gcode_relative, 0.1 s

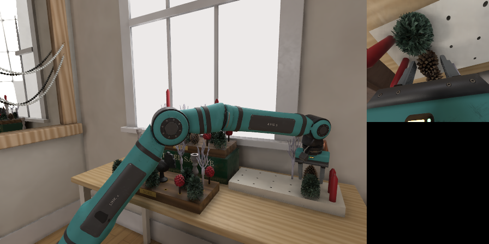R 768 -630 84, 17 0 -99, 0 100 0, 61. Camera -162 -694 445, 78 60 -15, 61 -79 -2

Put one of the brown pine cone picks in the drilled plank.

G4 P0
